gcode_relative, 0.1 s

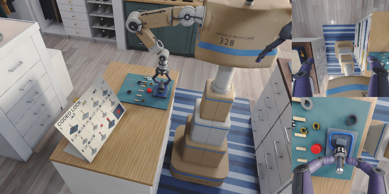R 12 -399 93, 0 0 -100, -8 100 0, 23, tips 0 -21 130, 0 19 131. L 396 82 616, 1 0 -100, 0 -100 0, 126, tips 0 75 146, 0 -74 147. Base. Camera 1119 -257 1062, -69 -16 -70, -22 98 -1

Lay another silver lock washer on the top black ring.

T1 G91 G1 X0.2 Y0.1 Z-0.4 A0.0 B0.0 C0.0 S21.0
